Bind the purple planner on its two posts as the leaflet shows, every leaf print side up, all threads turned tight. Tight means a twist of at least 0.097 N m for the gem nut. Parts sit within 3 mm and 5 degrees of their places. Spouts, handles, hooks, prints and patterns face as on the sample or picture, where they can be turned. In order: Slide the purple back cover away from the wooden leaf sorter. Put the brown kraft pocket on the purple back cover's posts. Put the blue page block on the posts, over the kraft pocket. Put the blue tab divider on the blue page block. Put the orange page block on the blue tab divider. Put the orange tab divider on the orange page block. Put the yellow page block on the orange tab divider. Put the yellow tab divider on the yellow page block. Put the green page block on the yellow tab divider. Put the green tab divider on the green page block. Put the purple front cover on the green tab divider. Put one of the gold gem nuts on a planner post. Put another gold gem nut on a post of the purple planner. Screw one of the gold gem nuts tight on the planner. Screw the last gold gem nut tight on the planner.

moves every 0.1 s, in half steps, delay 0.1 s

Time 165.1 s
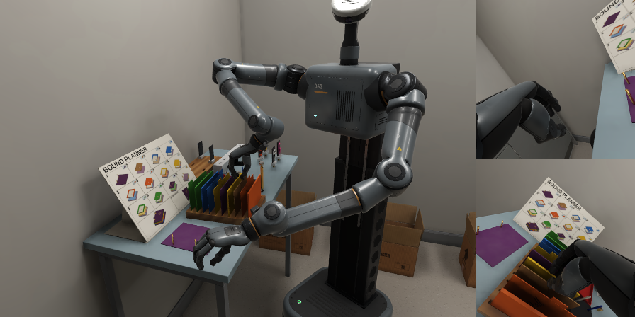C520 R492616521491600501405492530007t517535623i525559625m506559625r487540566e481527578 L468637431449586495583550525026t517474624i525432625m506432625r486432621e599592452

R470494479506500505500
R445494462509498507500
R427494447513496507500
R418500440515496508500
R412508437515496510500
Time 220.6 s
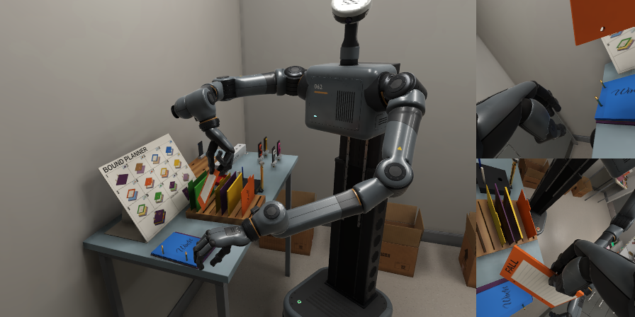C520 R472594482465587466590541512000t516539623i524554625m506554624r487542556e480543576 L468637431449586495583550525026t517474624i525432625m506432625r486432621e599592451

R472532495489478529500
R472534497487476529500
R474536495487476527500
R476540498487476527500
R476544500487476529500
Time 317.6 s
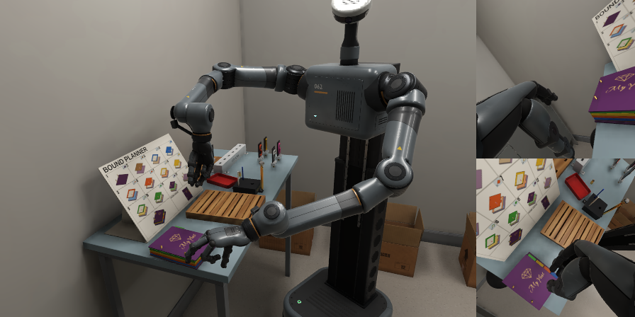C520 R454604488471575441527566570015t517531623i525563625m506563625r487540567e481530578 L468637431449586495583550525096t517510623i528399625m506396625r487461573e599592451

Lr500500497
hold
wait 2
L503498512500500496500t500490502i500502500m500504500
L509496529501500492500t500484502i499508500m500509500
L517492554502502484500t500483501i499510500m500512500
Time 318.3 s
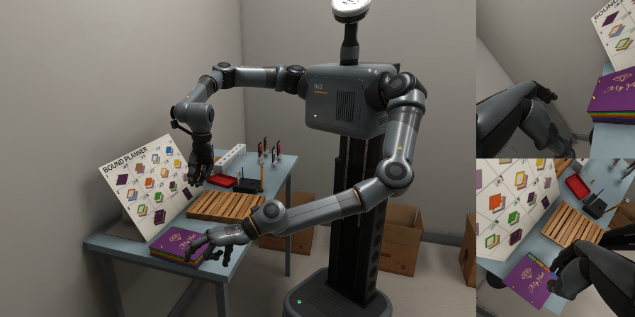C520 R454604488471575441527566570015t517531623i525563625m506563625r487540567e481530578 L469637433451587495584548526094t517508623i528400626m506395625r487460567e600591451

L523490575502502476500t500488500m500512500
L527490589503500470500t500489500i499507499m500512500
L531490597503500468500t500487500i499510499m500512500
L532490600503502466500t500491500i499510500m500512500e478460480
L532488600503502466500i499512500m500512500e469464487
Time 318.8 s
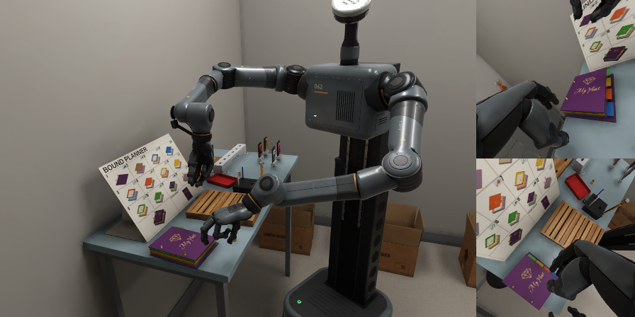C520 R454604488471575441527566570015t517531623i525563625m506563625r487540567e481530578 L477635454473596497593527526054t517486624i527416625m506415625r487460567e601583442

L531488594503500468500t500498500i499511500m500511500
L528490587503500470500t500498500i500505500m500505500
L520492566502502476500t500497500i500504500m500504500
L512496543502502484500t500497500
L506504521t500499500i500501500m500501500
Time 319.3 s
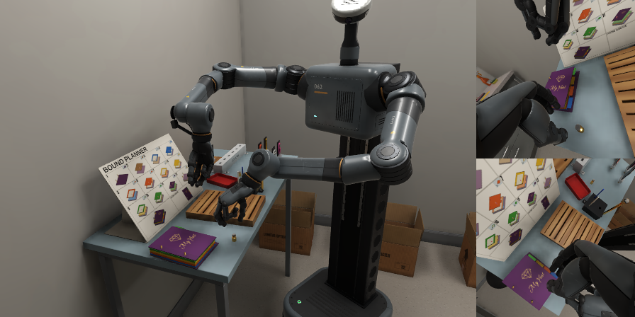C520 R454604488471575441527566570015t517531623i525563625m506563625r487540567e481531578 L485633476498600499597502525038t517482624i526427625m506427625r487460567e593577442

L502506504t500494499i500504499m500504499r500500499
L500504500t500498500i500500499m500501500
L500502500t500495500i500502500m500502500
Lt500501500i500498500m500498500
L500500502t500501500i500499501m500499500r500500501
hold
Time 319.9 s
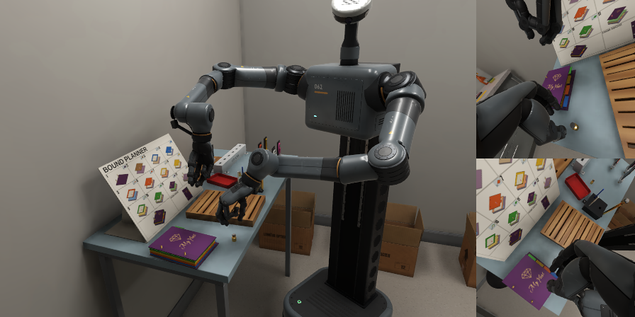C520 R454604488471575441527566570015t517531623i525563625m506563625r487540567e481531578 L486635477500600500597500525031t517477623i526429624m506429624r487460566e592578443

hold
L502512502
L502526504
L503544508
L503554508e498518516
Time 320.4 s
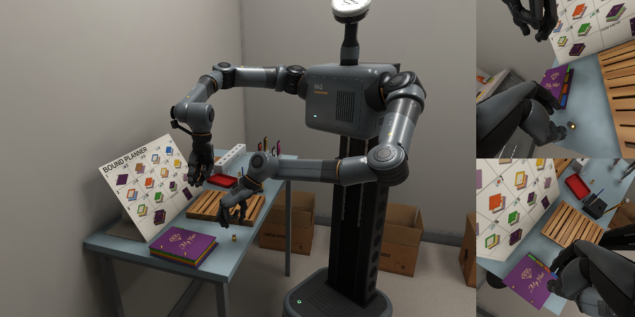C520 R454604488471575441527566570015t517531623i525563625m506563625r487540567e481531578 L486638478500600500597500525034t517478623i526428625m506428624r487460567e592579444

L501556508e496516516
L502548504
L502538500
L500524500
L500518500
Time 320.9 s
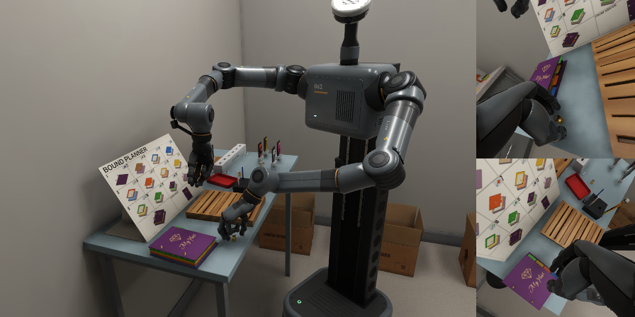C520 R454604488471575441527566570015t517531623i525563625m506563625r487540567e481530578 L486651479500600500597500525034t517478623i526428625m506428624r487460567e591584448

L502514500
L502510500
L500508500
hold
hold
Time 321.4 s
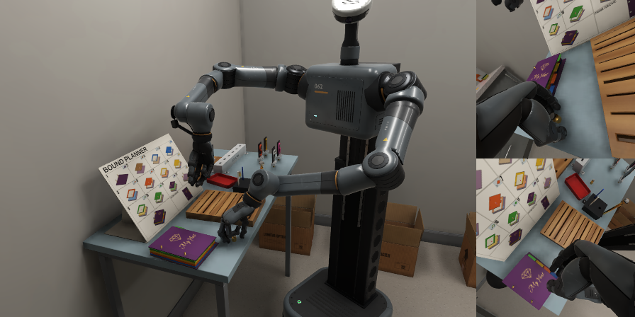C520 R454603488470575441527566570015t517531623i525563625m506563625r487540567e481530578 L486653479499600500597501525034t517479623i526429625m506428624r487460567e591585449

hold
L502504500t500495500i499506500m500505500
L502502500
L502500500m500505500
L502498498t500496500i499507499m500505500
Lt500496500i499506499m500505500
Li499506500m500505500
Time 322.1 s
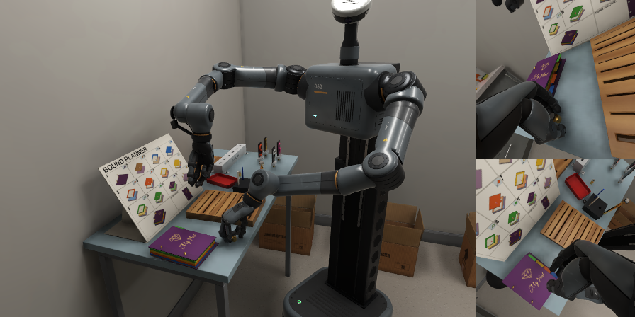C520 R454604488471575441527566570015t517531623i525563625m506563625r487540567e481531578 L486653479500600500597500525023t517474623i525435625m506434624r487460567e592585449

Lt500496500i500504500m500505500
Lt500496500i500504500m500505500
Lt500496500i500505500m500505500
Lt500496500i500505500m500505500
Lt500499500i500502500m500501500
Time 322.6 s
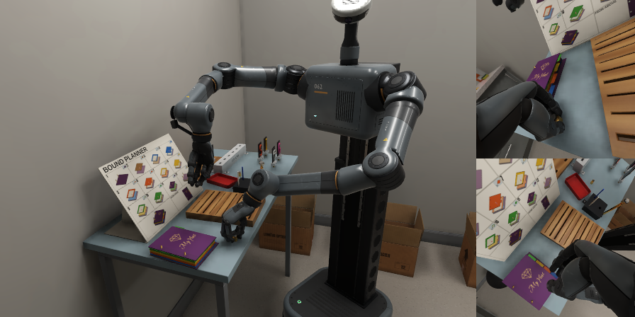C520 R454604488471575441527566570015t517531623i525563625m506563625r487540567e481530578 L486653479500600500597500525010t517469624i524442625m506441625r487460567e592585449

Lt501492498i500502499m500503498r500500499
L500496498t502485495i500505497m500506496r500500497
L500490498t502481493i499508496m500508495
L500480500m500508496r500500497
L500468502i499509497m500509496r500500497
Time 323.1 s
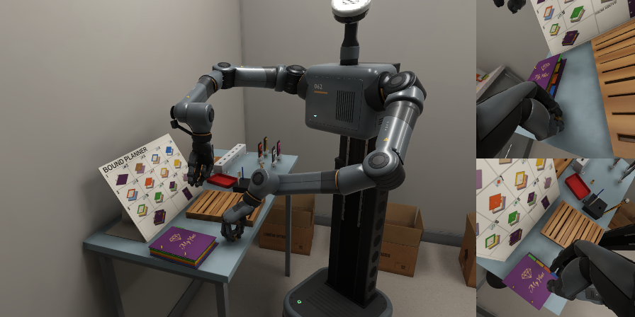C520 R454604488471575441527566570015t517531623i525563625m506563625r487540567e481530578 L486652479500600500597500525006t517466623i524444624m506443624r487460565e592584448

L500446502t501484495r500500497
L500432500r500500497e496470478
L500438500
L500456500r500500497
L500476500
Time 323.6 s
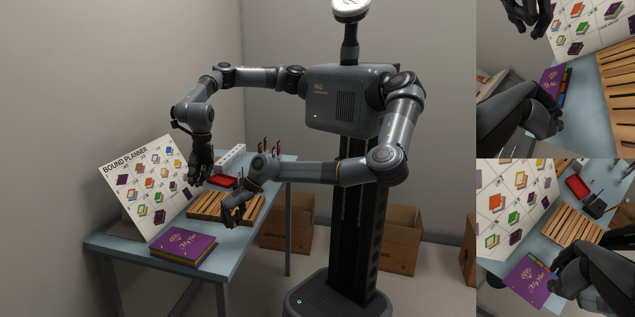C520 R454604488471575441527566570015t517531623i525563625m506563625r487540567e481531578 L486638479499600500597501525006t517466623i524444624m506443624r487460560e591579444

L500490500
Lr500499499
hold
R500498502t500496500i500503500m500503500
R499486508502500498500t500491500i501509500m500508500 Lr500499499
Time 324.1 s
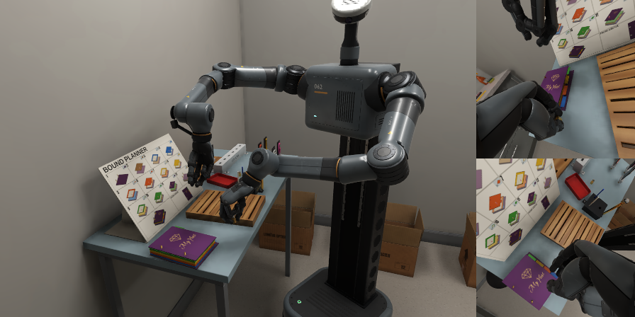C520 R454604488471575441527566570015t517531623i525563625m506563625r487540567e481531578 L486635479500600500597500525006t516466623i524444624m506443624r487459558e591578443

R498472516502502496500t500491500i501509500m500509500
R499454532503506492500m500506500
R499438552503510488500 Lr500499499
R497436570505514486500
R499444586506518484500
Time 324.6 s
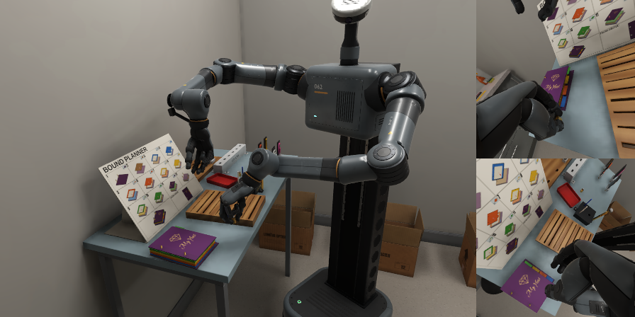C520 R454593497473578444535562570033t517522623i526572625m506572625r487540567e481527584 L486635479500600500597500525006t516466623i524444624m506443624r487458557e591578444

R503458595508520483500
R506472601508520481500 L500500500
R510484605510520481500
R514492606510520481500
R518500602510520481500
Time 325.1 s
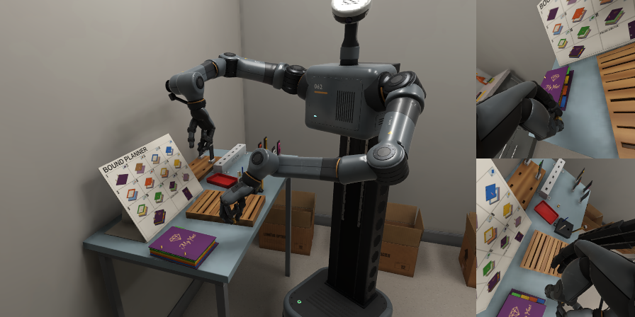C520 R455584521476585453554552566034t517522623i526572625m506572625r487540567e486522603 L486635479500600500597500525006t516466623i524444624m506443624r486458556e591578444

R522506603510522483500
R524512605512522485500
R526516603512520485500
R530520601512518485500
R532522598512518485500
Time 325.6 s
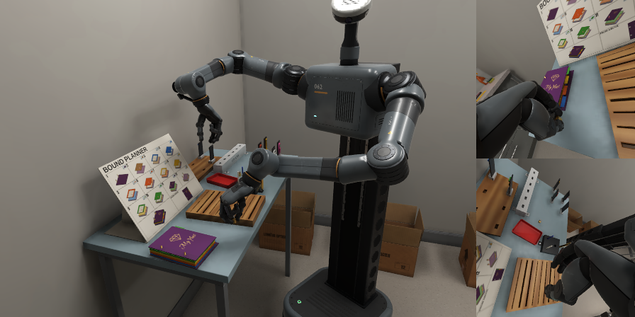C520 R462587552482592467574535557034t517522623i526572625m506572625r487540567e495521622 L486635479500600500597500525006t516466623i524444624m506443624r486458556e591578444

R534526598512520485500
R537532596511520487500
R537536592513518489500
R537540588513516489500
R540544584513516489500
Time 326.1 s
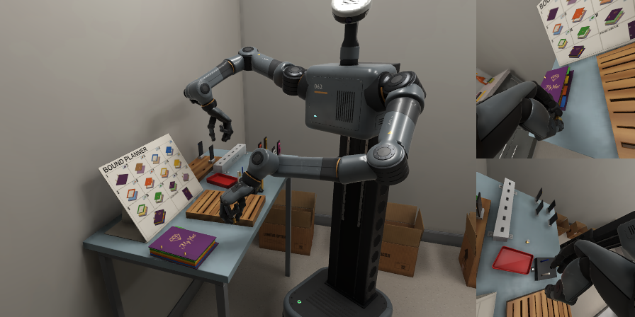C520 R472596579488597479587520546034t517522623i526572625m506572625r487540567e508518635 L486635479500600500597500525006t516466623i524444624m506443624r486458556e591578444

R542550583513516489500
R542556581513516489500
R541562576513516491500e521500514
R537570568513514491500e505506507
R534576560511512493500e494508499
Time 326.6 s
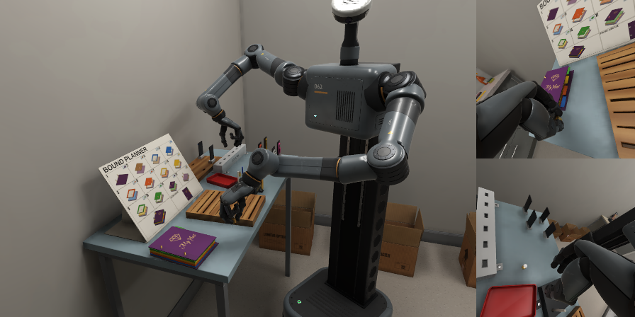C520 R483611600495600492594507533034t517522623i526572625m506572625r487540567e516516640 L486635479500600500597500525006t516466623i524444624m506443624r486458556e591578444

R531582551511510493500
R526580541509508495500
R519566528506506497500
R512548517
R505528507
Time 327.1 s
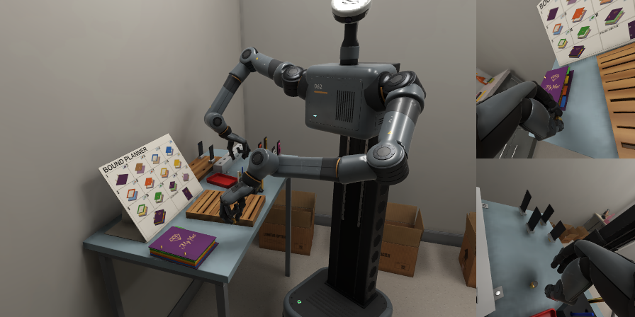C520 R490631612500600500597500526034t517522623i526572625m506572625r487540567e512520638 L486635479500600500597500525006t516466623i524444624m506443624r486458556e591578444

R502512502
R500504500
R500502500
hold
hold
R500512502
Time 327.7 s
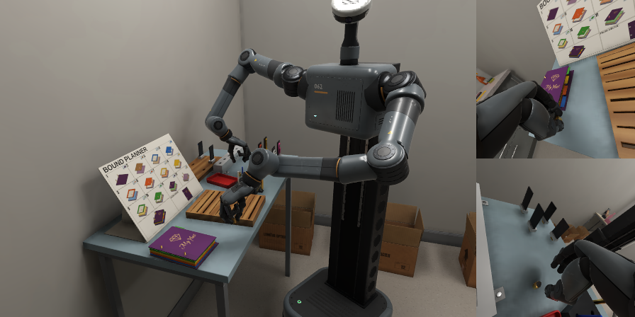C520 R491634613500600500597500526034t517522623i526572625m506572625r487540567e509521637 L486635479500600500597500525006t516466623i524444624m506443624r486458556e591578444

R498526504
R493542505
R491554507
R495554506
R498546502
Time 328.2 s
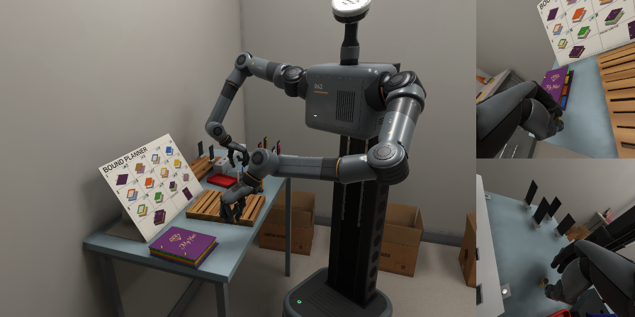C520 R489643614500600500597500526034t517522623i526572625m506572625r487540567e505526634 L486635479500600500597500525006t516466623i524444624m506443624r486458556e591578444

R500534502 Lt503484494
R502526500
R502518500
R500512500
R500508500
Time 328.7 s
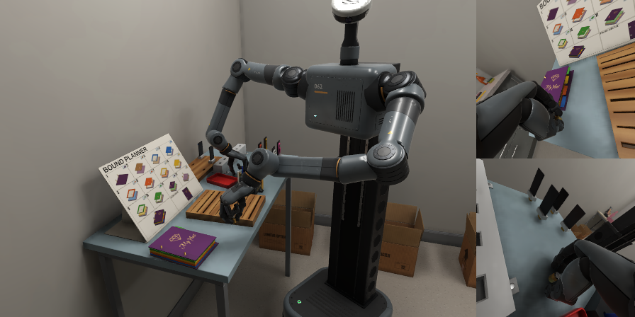C520 R489652614500600500597500526034t517522623i526572625m506572625r487540567e500531631 L486635479500600500597500525006t517466623i524444624m506443624r486458556e591578444

R500506500
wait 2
Rt500499501
hold
Rt500502501i500497500m500497500
Rt500505500i500495500m500495500
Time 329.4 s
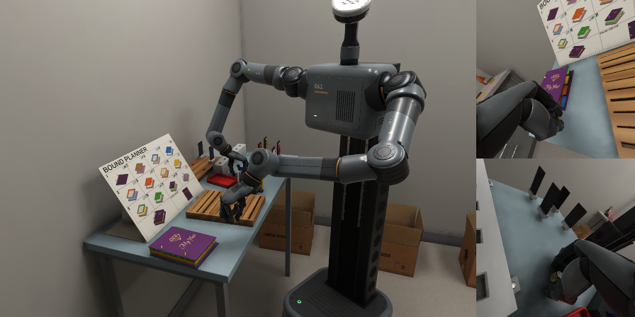C520 R489653614500600500597500526034t517522624i526572625m506572625r487540567e500532631 L486635479500600500597500525006t517466623i524444624m506443624r486458556e591578444

R502500500t500506500m500495500
Rt500506500i500495500m500495500
R502498500t500505500i500495500m500495500
Rt500506500i500495500m500495500
Rt500506500i500495500m500494500
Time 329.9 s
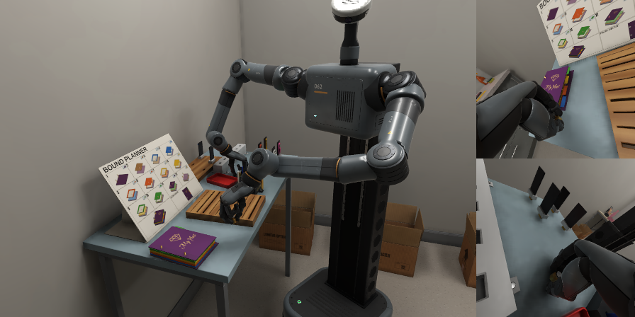C520 R489653614500600500597500526021t517528624i525565625m506565625r487540567e500531631 L486635479500600500597500525006t517466623i524444624m506443624r486458556e591578444

Rt500506500i500495500m500494500 Lt501485495i499510496
Rt500506500i500495500m500494500
Rt500501499i500495500m500499499
Ri499494500m500500499
Rt500508498i500498499m500496498
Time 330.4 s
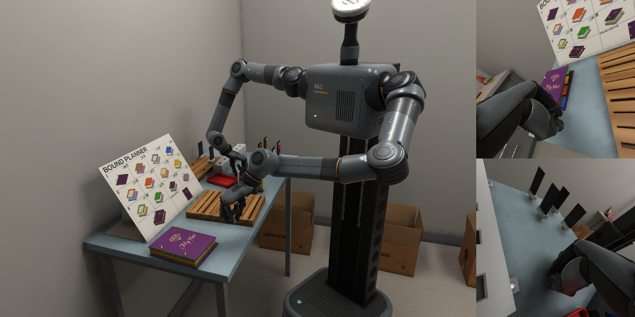C520 R489653614500600500597500526009t517533625i525558625m506559626r487540567e500531631 L486635479500600500597500525006t517466623i524444624m506443624r486458556e591578444

Rt501515496i500497498m500492498r500500498
R502498500t502518495i500496498m500491497r500500497
R502492500t502515495i500495498
R500480500r500500497
R500466500i499494498m500490496r500500497
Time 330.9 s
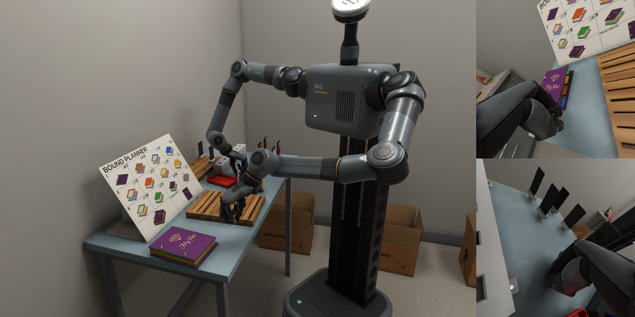C520 R489652614500600500597500526006t517536624i524558625m506559626r487540564e500531631 L486635479500600500597500525006t517466623i524444624m506443624r486458556e591578444

R500446498t501513496
R500434498r500500497
R500440500t500514495i499493497
R500454500t501517494i499492497m500490495r500501497
R500476500t501519494m500489495
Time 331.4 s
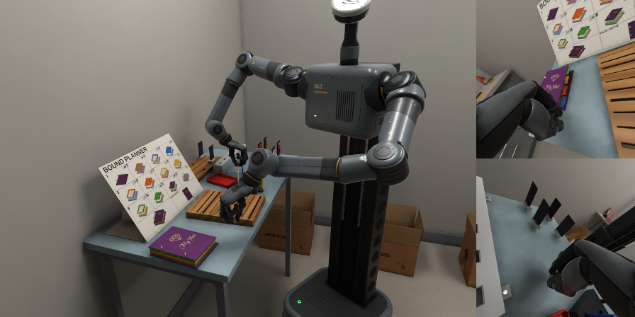C520 R489640614499600500596501526006t517536624i524557625m506559626r487540560e507523636 L486635479500600500597500525006t517466623i524444624m506443624r486458556e591578444

Rr500501498
Rr500501499
Rr500501499
R502498500 L500498500
R502488500 L500488500
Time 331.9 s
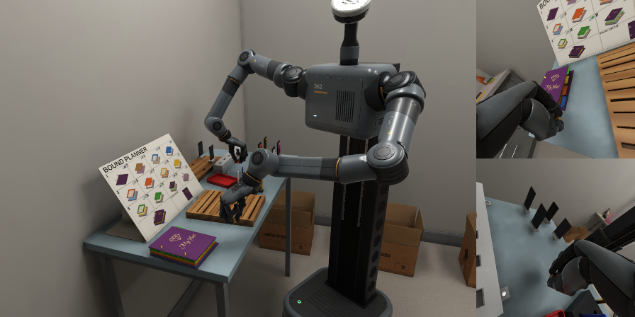C520 R489635614500600500596500526005t517536624i524557624m506559625r487542557e509522637 L486635479500600500597500525006t517466623i524444624m506443624r486458556e591578444

R500476500 L498476500
R500456500 L498456498502498500500
R500438498 L498438498
R500420498e548478523 L498418500500500500500e492464483
R500414498 L502412500e490460483
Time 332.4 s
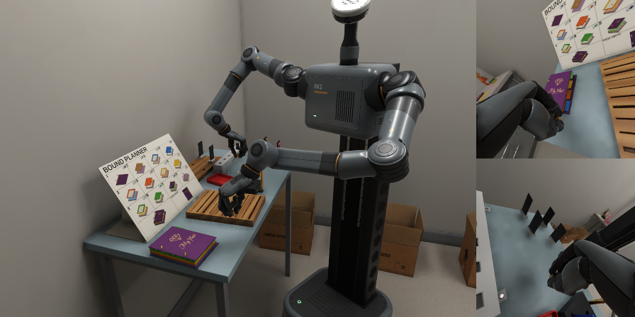C520 R489626614500600500596500526005t517536624i524557624m506559625r487542557e514518640 L485626479499600501597500526006t517466623i524444624m506443624r486458556e591575442

R500418498 L504418502e491464485
R500430500 L504432502500502500500
R500450500 L502450502
R500472500 L502472502
R500488500 L502488502
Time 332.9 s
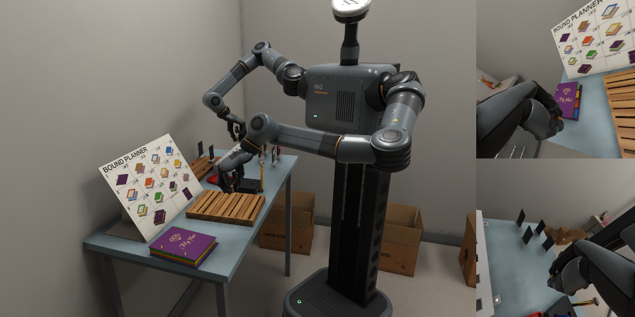C520 R490606614499600500596501526005t517536624i524557624m506559625r487542557e526514644 L486607480499600500597501525006t517466623i524444624m506443624r486458556e589567438

R498496500 L500496500
hold
hold
hold
Rt501518493m500488494r500501499
hold
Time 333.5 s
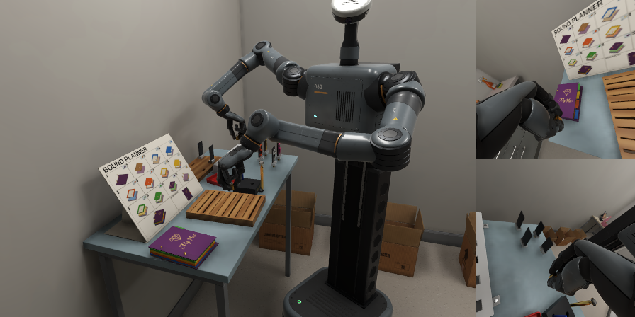C520 R489605614500600500596500526005t517536624i524557624m506559625r487542557e526513644 L486605480499600500597500525006t517466623i524444624m506443624r486458556e589566438

L502500498
hold
hold
hold
B500500504
B500500513
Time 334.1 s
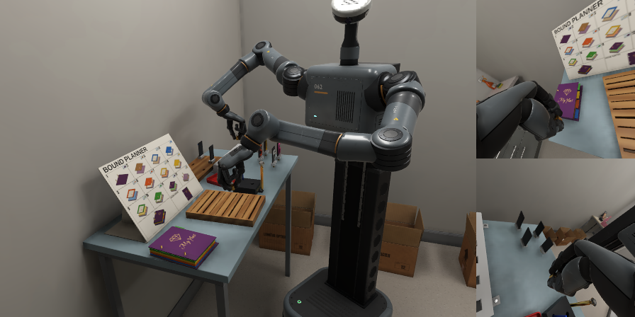C520 R489605614500600500596500526005t517536624i524557624m506559625r486543556e526513644 L486605480499600500597500525006t517466623i524444624m506443624r486458556e589566438

B500500527
R500500496 B500500541
L503502494500500500500 B500500552
R501498494 B500500562
L502500496 B500500568
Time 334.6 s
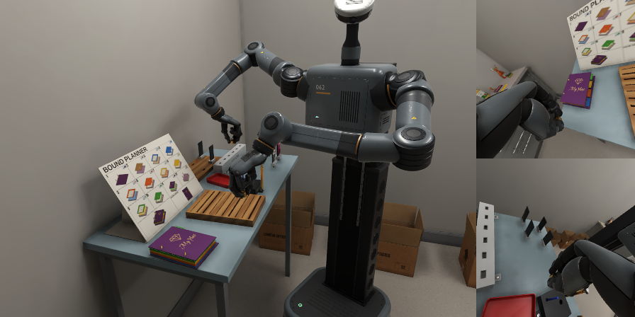C520 R482605598500600500592500539005t517536624i524557624m506559625r486543556e517514635 L497605464500600500593500538006t517466623i524444624m506443624r486458556e602566437

B500500574
B500500577
B500500577
B500500573
B500500568
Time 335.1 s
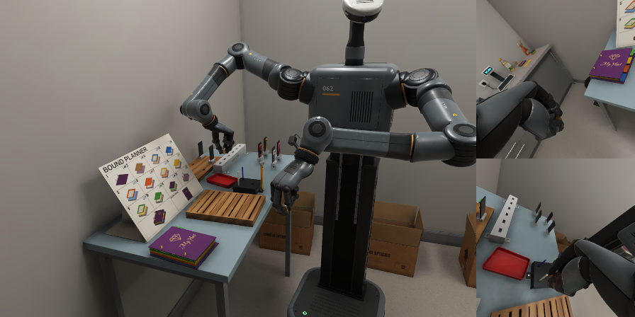C520 R475605562500600500578500563005t517536624i524557624m506559625r486543556e498514608 L526605438500600500579500562006t517466623i524444624m506443624r486458556e634566440

B500500560
B500500550
B500500539
R500500504 L498500502 B500500526
B500500512
